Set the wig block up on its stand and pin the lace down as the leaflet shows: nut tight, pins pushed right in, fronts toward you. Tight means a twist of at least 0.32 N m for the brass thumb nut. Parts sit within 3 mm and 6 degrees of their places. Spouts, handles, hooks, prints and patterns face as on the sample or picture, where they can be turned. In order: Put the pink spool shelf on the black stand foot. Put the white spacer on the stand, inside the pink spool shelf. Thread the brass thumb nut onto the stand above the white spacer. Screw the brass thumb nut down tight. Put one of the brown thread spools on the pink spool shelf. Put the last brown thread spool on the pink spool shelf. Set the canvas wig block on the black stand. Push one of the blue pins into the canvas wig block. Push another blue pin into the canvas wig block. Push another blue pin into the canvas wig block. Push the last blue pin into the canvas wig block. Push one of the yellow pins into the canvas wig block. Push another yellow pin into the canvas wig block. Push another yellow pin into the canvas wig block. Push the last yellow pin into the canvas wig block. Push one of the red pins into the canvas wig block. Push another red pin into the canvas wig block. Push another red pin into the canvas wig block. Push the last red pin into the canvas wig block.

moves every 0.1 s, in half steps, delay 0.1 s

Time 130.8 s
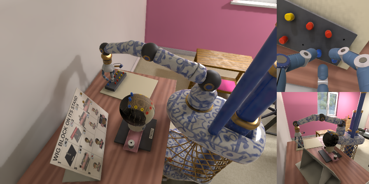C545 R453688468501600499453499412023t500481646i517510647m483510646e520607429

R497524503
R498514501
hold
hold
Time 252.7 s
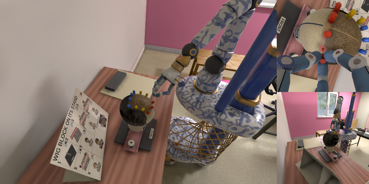C545 R527634380443573462418452532005t500489645i510505645m492505645e622542435

R485500492504500493500t501526482i468484473
R483502493t501526482
R485506492503500495500
R488510493
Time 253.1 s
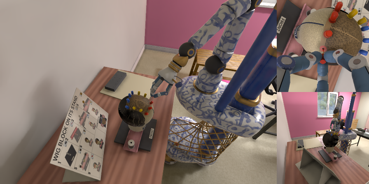C545 R524634379445576464417455531004t500490645i509505645m491505645e619541432

R487514491
R488516493
R488516493
R488516493
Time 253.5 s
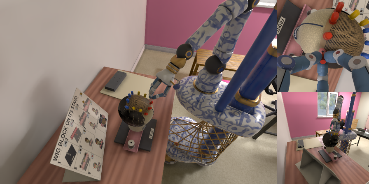C545 R522635377447577464416456531004t500490645i509505645m491505645e615541431

R488516493
R488516493
R488516495
R496508499t500524484i469482473m531482472
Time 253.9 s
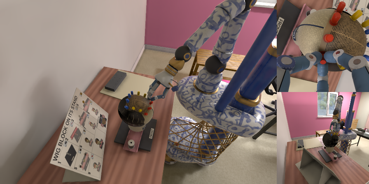C545 R521637376446577464416456531004t500490644i509505645m491505645e612542430

R505498503499500502500
R514500504495498506500
R518504511495500510500
R514504512
